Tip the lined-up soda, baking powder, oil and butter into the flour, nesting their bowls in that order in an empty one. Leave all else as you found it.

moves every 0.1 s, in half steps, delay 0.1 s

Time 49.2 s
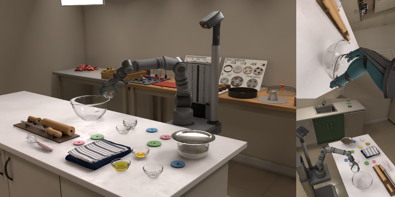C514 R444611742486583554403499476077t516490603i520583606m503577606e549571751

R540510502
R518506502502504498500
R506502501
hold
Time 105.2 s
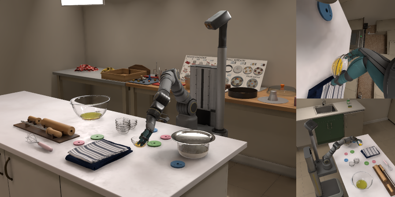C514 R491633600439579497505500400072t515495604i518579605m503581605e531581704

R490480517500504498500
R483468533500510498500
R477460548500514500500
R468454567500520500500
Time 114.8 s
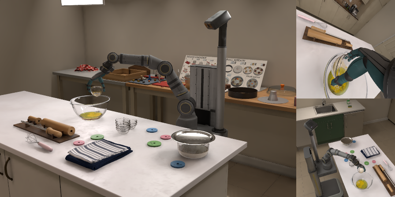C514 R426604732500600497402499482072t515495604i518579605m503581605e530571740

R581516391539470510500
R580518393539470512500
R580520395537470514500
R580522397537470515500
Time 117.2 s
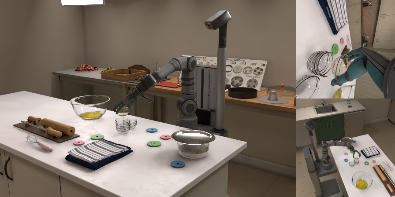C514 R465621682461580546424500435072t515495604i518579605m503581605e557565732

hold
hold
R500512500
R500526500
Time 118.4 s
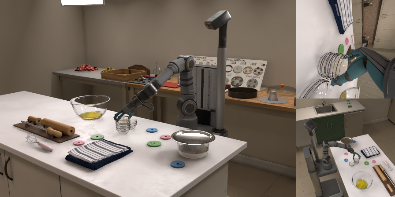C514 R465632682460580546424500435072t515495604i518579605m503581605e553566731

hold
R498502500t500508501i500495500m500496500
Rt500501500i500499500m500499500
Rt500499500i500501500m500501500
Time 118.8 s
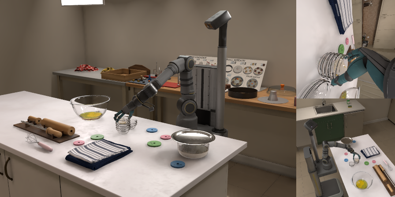C514 R465633682460580546424499435073t515494604i518579605m502581605e553566731

Rt500499500i500502500m500502500
Rt500499500i500502500m500502500
R498496502t500498500i500503500m500503500
R498482502t499493498i500510499m500508500
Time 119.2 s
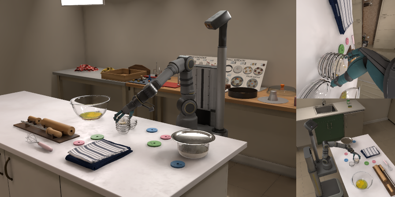C514 R465633682460580546424500435078t515492604i518581605m502583605e553566731

R500460502t498490495i500516495m501512497
R502432502t498493497i499511496
R508410503t499498498i499503498m501505498
R519400510i500501499e552502507
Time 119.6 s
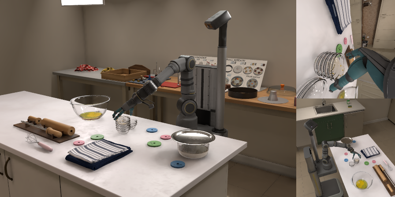C514 R465625682460580546424499435081t513483600i518594602m503594602e557565732

R530400519
R549414531t501500500
R563430538i500503498
R565454538t499500500i500503498
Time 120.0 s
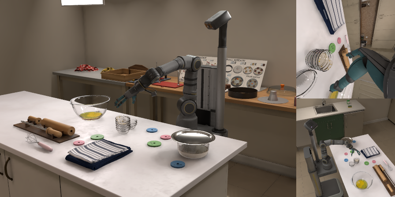C514 R471610686460580546424499435081t514484600i518591603m503595602e569566735

R555474533t499500500i500503498
R534490521i500503498
Ri500503498
Ri500503498
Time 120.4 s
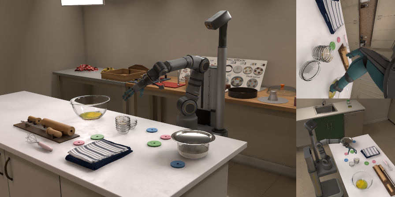C514 R480605691460580546424499435081t513484600i518591603m503595602e577568738

hold
Ri500504498
hold
hold
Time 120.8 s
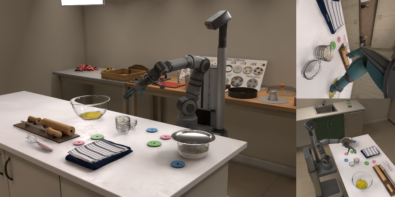C514 R480605691460580546424500435081t513484600i517591603m503595602e577568738

hold
hold
hold
hold
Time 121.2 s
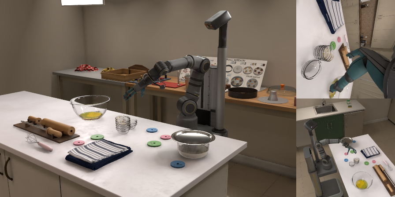C514 R480605691460580546424500435081t513484600i517591603m503595602e577568738

hold
hold
hold
hold
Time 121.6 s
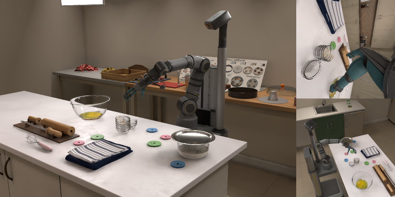C514 R480605691460580546424500435081t513484600i517592603m503595602e577568738

hold
hold
hold
hold
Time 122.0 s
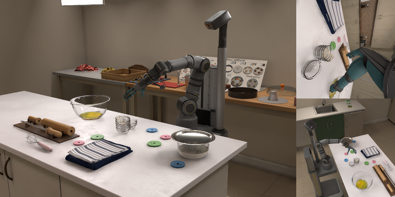C514 R480605691460580546424500435081t513484600i517592603m503595602e577568738

hold
hold
hold
hold
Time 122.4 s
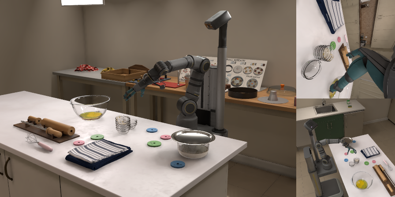C514 R480605691460580546424500435081t513484600i517592603m503595602e577568738

hold
hold
hold
hold
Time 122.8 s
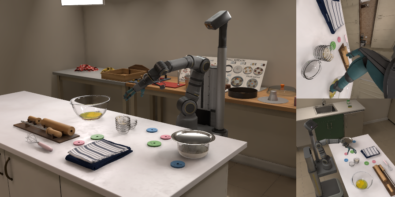C514 R480605691460580546424500435081t513484600i517592603m503595602e577568738

hold
hold
hold
hold
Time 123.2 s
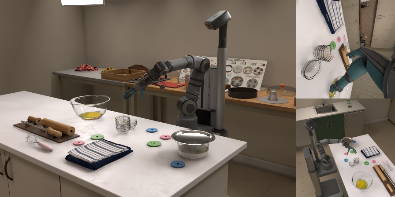C514 R480605691460580546424500435081t513484600i517592603m503595602e577568738

Ri500502498
hold
hold
hold
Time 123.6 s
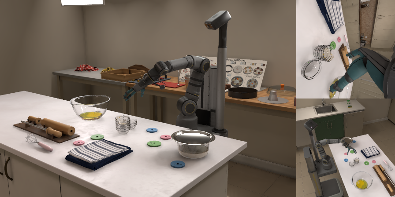C514 R480605691460580546424500435081t513484600i517592603m503595602e577568738

hold
hold
hold
hold
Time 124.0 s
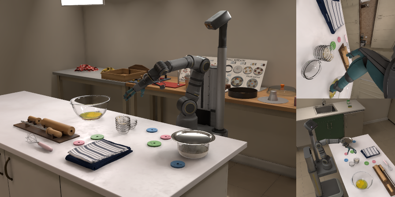C514 R480605691460580546424500435081t513484600i517591603m503595602e577568738

hold
hold
hold
hold
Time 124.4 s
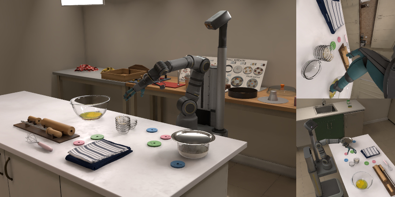C514 R480605691460580546424500435081t513484600i517591603m503595602e577568738

hold
hold
hold
hold
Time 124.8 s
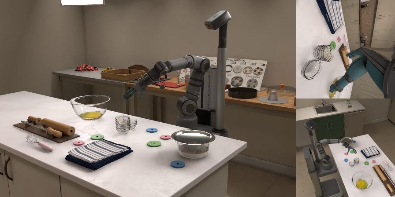C514 R480605691460580546424500435081t513484600i517591603m503595602e577568738

hold
hold
hold
hold
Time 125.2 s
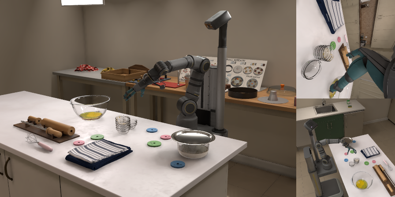C514 R480605691460580546424500435081t513484600i517592603m503595602e577568738

hold
hold
hold
hold
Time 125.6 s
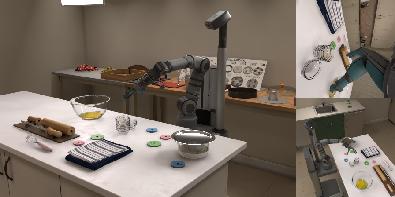C514 R480605691460580546424500435081t513484600i517592603m503595602e577568738

hold
hold
hold
hold
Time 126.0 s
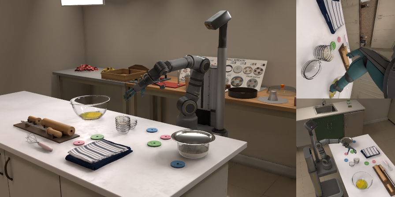C514 R480605691460580546424500435081t513484600i517592603m503595602e577568738

hold
hold
hold
hold
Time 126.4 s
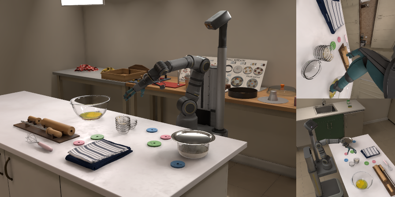C514 R480605691460580546424500435081t513484600i517592603m503595602e577568738

hold
hold
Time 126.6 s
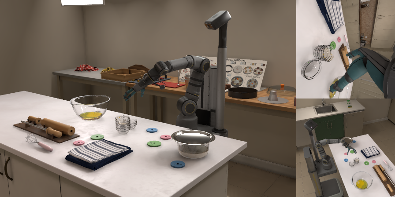C514 R480605691460580546424500435081t513484600i517592603m503595602e577568738

Ri501503498
hold
Ri500502498
done
